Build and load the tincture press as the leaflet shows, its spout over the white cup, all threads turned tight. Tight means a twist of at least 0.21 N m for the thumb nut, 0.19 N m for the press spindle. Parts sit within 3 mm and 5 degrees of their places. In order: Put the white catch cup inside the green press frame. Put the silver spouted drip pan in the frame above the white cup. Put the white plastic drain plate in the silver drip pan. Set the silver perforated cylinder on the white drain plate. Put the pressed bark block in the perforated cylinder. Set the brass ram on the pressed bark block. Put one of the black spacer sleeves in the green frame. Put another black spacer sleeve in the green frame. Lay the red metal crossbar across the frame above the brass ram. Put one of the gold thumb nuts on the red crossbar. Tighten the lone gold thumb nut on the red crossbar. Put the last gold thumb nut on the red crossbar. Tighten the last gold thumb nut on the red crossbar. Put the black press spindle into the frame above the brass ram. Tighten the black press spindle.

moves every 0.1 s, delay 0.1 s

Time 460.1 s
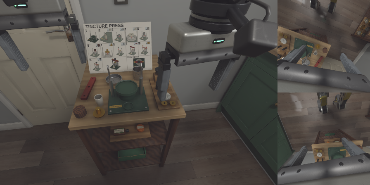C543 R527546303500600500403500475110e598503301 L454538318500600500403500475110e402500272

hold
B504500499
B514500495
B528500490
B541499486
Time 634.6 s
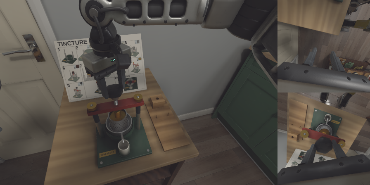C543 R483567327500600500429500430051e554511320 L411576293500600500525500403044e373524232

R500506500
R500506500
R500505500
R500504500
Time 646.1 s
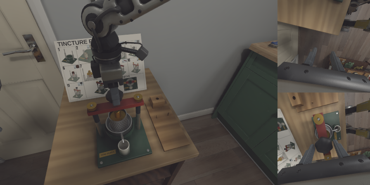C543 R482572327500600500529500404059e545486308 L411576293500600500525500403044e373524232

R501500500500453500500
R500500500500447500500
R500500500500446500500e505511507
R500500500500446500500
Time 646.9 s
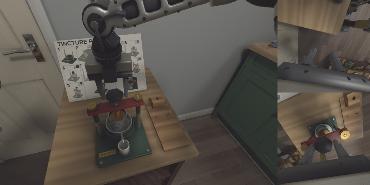C543 R483572327500600500597500524059e550496314 L411576293500600500525500403044e373524232

R500500500500446500500
R500500500500447500500e502509504
R500500500500446500500
R500500500500446500500
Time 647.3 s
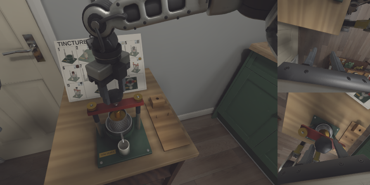C543 R483572327500600500550500587059e552501316 L411576293500600500525500403044e373524232

R500500500500446500500
R500500500500446500500e502506502
R500500500500446500500
R500500500500446500500
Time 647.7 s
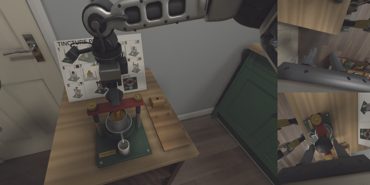C543 R483572327500600500471500596059e553505318 L411576293500600500525500403044e373524232

R500500500500446500500
R500500500500446500500
R500500500500446500500e501506502
R500500500500446500500
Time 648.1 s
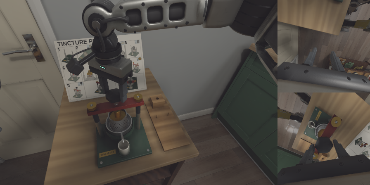C543 R483572327500600500410500544059e554509319 L411576293500600500525500403044e373524232

R500500500500446500500
R500501500500446500500
R500500500500448500500e500504501
R500500500500457500500
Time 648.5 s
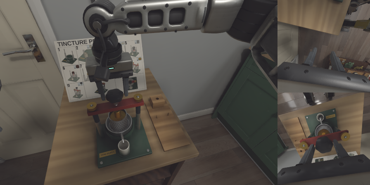C543 R483572327500600500406500466059e554512320 L411576293500600500525500403044e373524232

R500500500500469500500
R500500500500484500500
R500500500500495499500
hold
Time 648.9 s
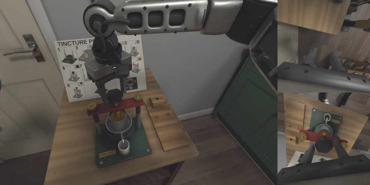C543 R483572327500600500426500433059e555513320 L411576293500600500525500403044e373524232

R500500500500500500486
R500500500
hold
hold
R500500500500500500494
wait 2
R500500500500508500500
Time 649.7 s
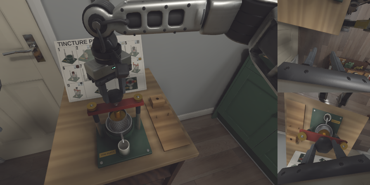C543 R482572327500600500426500433051e554513320 L411576293500600500525500403044e373524232

R500500500500518500500
R500500500500533500500
R500500500500547500500
R500500500500553500500e500492498
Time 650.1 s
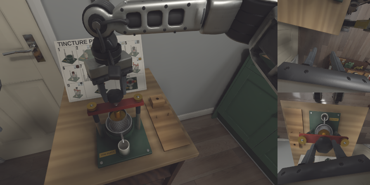C543 R482572327500600500411500455051e554513320 L411576293500600500525500403044e373524232

R500500500500554500500
R501500500500554500500
R501500500500554500500
R501500500500554500500e499490497
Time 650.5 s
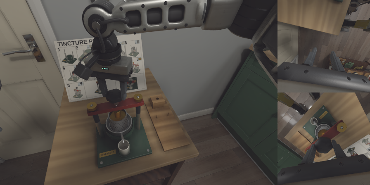C543 R482572327500600500406500534051e554510319 L411576293500600500525500403044e373524232

R501500500500554500500
R501500500500554500500
R501500500500555500500
R501500500500555500500
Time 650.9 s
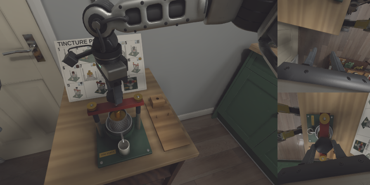C543 R482572327500600500450500587051e554506318 L411576293500600500525500403044e373524232

R501500500500554499500e497489496
R501500500500554499500
R501500500500554500500
R501500500500554500500
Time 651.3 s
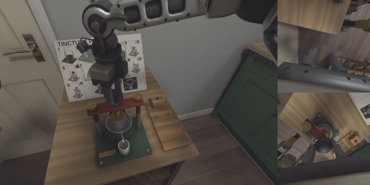C543 R482572327500600500539500592051e552502317 L411576293500600500525500403044e373524232

R501500500500554499500e495488495
R501500500500554499500
R501500500500554500500
R501500500500554500500
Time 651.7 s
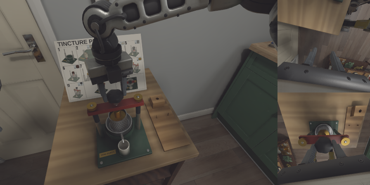C543 R482572327500600500594500535051e551498315 L411576293500600500525500403044e373524232

R501500500500554500500e493486492
R501500500500554500500
R501500500500554500500
R501500500500554500500
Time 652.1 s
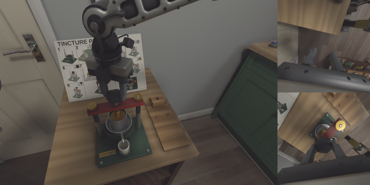C543 R483572327500600500590500456051e549492312 L411576293500600500525500403044e373524232

R501500500500553499500
R500500500500543499500
R501500500500531500510
R501500500500517500508
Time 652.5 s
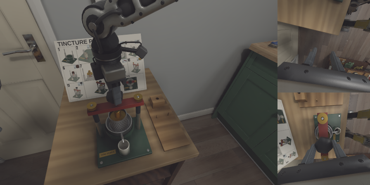C543 R482572327500600500535500407051e546488309 L411576293500600500525500403044e373524232

hold
R499500500
R499500500500498500500
R500500500500492500500
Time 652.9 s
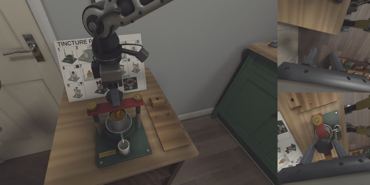C543 R483572327500600500521500402059e545487308 L411576293500600500525500403044e373524232

R500500500500483500500
R500500500500467500500
R500500500500453500500
R500500500500447500500
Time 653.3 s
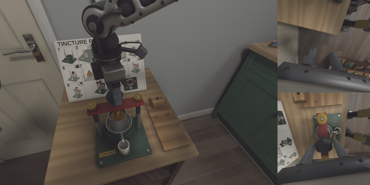C543 R483572327500600500547500412059e546489309 L411576293500600500525500403044e373524232

R500500500500446500500
R500500500500446500500
R500500500500446500500e504510506
R500500500500446500500
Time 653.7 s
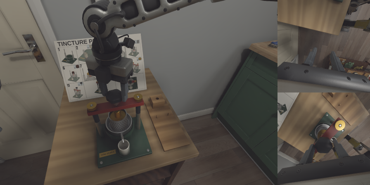C543 R483572327500600500596500473059e550495313 L411576293500600500525500403044e373524232

R500500500500446500500
R500501500500446500500
R500501500500446500500
R500500500500446500500
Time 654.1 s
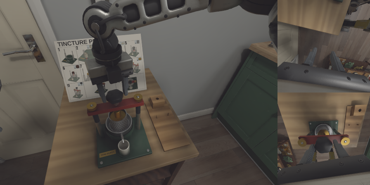C543 R483573327500600500586500552059e551500316 L411576293500600500525500403044e373524232

R500500500500446500500e502508503
R500500500500446500500
R500500500500446500500
R500500500500446500500
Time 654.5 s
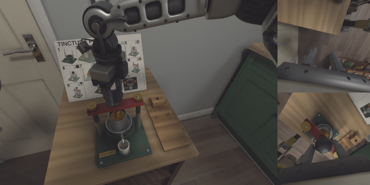C543 R483572327500600500521500598059e553504317 L411576293500600500525500403044e373524232

R500500500500446500500e502506502
R500500500500446500500
R500500500500446500500
R500500500500446500500
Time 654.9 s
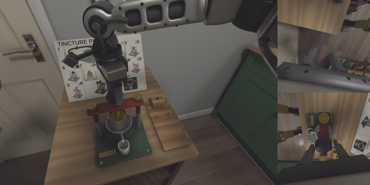C543 R483572327500600500443500582059e553507319 L411576293500600500525500403044e373524232

R500500500500446500500
R500500500500446500500e501504501
R500500500500446500500
R500500500500446500500
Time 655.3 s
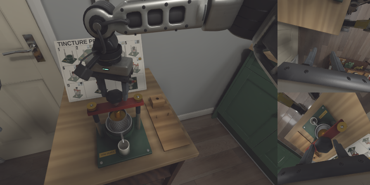C543 R483573327500600500401500515059e554511320 L411576293500600500525500403044e373524232

R500500500500448500500
R500500500500457499500
R500500500500469500500
R500501500500484500500
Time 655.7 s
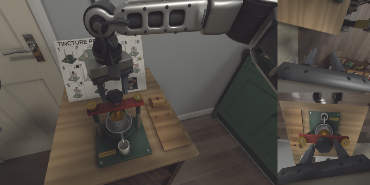C543 R483572327500600500417500444059e554513320 L411576293500600500525500403044e373524232

R500500500500495500500
hold
R500500500500500500487
R500500500
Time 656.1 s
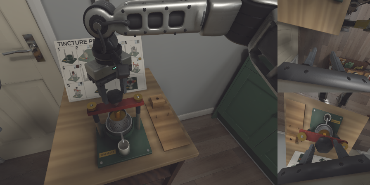C543 R483572327500600500426500432059e554514320 L411576293500600500525500403044e373524232

hold
hold
R500500500500501500494
hold
hold
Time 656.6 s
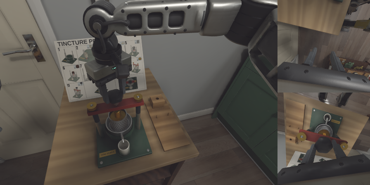C543 R482572327500600500426500433051e554514320 L411576293500600500525500403044e373524232

R500500500500507500505
R500500500500518500500
R500500500500533500500e499495499
R500500500500547500500
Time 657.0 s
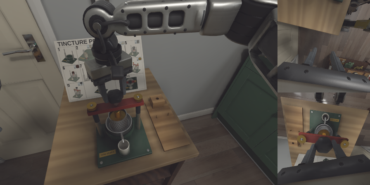C543 R482572327500600500414500448051e554514320 L411576293500600500525500403044e373524232

R500500500500553500500
R500501500500554500500e499492498
R501501500500554500500
R501501500500554500500
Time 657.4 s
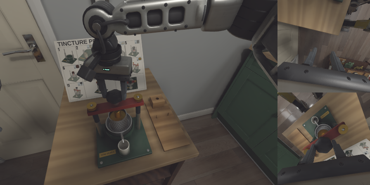C543 R482573327500600500403500524051e554511320 L411576293500600500525500403044e373524232

R501500500500554500500
R501500500500554500500e498490497
R501500500500554500500
R501500500500554500500
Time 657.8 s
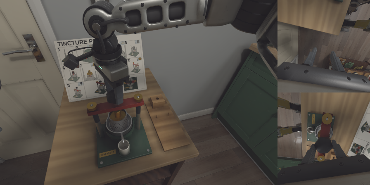C543 R482573327500600500451500587051e554508319 L411576293500600500525500403044e373524232

R501500500500554500500
R501500500500554500500
R501500500500555500500e497489496
R501500500500555500500
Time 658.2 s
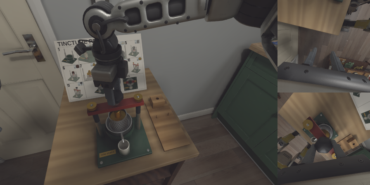C543 R482573327500600500529500596051e553504318 L411576293500600500525500403044e373524232

R501501500500554499500
R501501500500554499500
R501501500500554500500e496488495
R501501500500554500500
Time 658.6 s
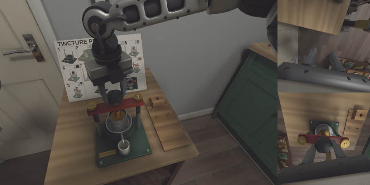C543 R482573327500600500585500553051e552500316 L411576293500600500525500403044e373524232

R501501500500554500500
R501501500500554500500
R501501500500554500500
R501501500500554500500e493486491
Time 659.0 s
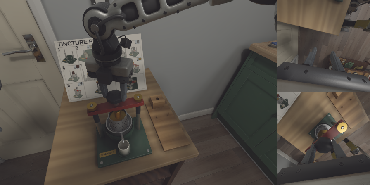C543 R483573327500600500594500465051e550495314 L411576293500600500525500403044e373524232

R500501500500554500500
R500501500500553500500
R501500500500543500500
R501500500500531500510
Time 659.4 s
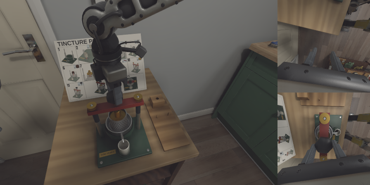C543 R482573327500600500541500409051e546489310 L411576293500600500525500403044e373524232

R501500500500517500508
hold
R499500500
R499500500500498500500
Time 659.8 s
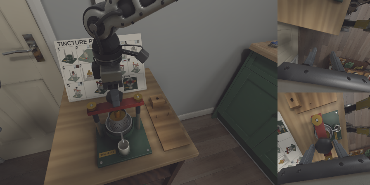C543 R483573327500600500521500402059e545487308 L411576293500600500525500403044e373524232

R500500500500492500500
R500500500500483500500
R500500500500467500500
R500500500500453500500
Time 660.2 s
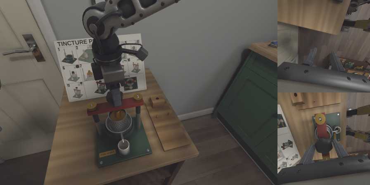C543 R483573327500600500539500408059e546488309 L411576293500600500525500403044e373524232

R500500500500447500500
R500500500500446500500
R500500501500446500500
R500500500500446500500
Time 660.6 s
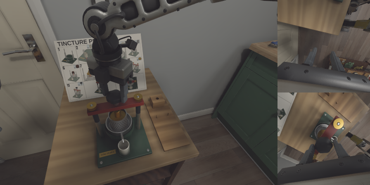C543 R483573327500600500593500463059e549494313 L411576293500600500525500403044e373524232

R500500500500446500500e503509505
R500500500500446500500
R500500500500446500500
R500501500500446500500
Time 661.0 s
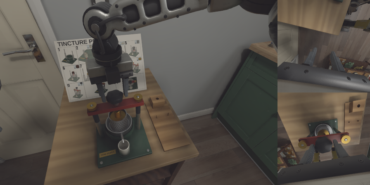C543 R483573327500600500590500543059e551499315 L411576293500600500525500403044e373524232

R500501500500446500500
R500500500500446500500
R500500500500446500500e502506502
R500500500500446500500
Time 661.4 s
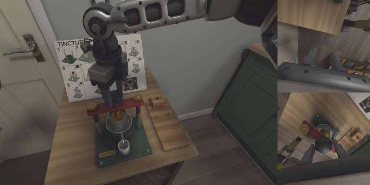C543 R483573327500600500531500595059e553504317 L411576293500600500525500403044e373524232

R500500500500446500500
R500500500500446500500
R500500500500446500500
R500500500500446500500
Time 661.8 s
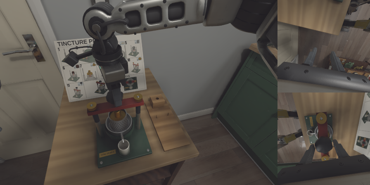C543 R483573327500600500452500588059e553507319 L411576293500600500525500403044e373524232

R500500500499446500500e500506502
R500500500500446500500
R500500500500446500500
R500500500500446500500
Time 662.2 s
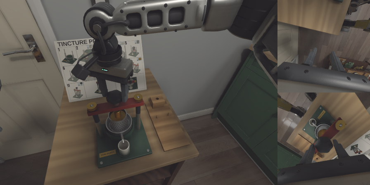C543 R483573327500600500403500525059e554511320 L411576293500600500525500403044e373524232

R500500500500446500500
R500501500500448500500e499504501
R500500500500457500500
R500500500500469500500
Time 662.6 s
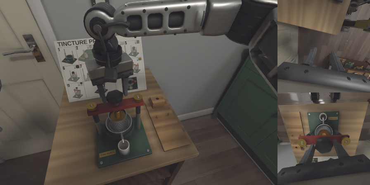C543 R483573327500600500414500450059e554514320 L411576293500600500525500403044e373524232

R500500500500484500500
R500500500500495500500
hold
R500500500500500500496
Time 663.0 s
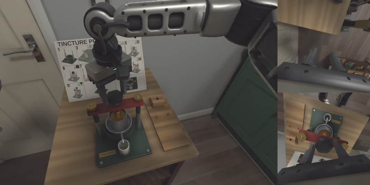C543 R483573327500600500426500432059e554514320 L411576293500600500525500403044e373524232

hold
R500500500500500500496
hold
R500500500500501500496
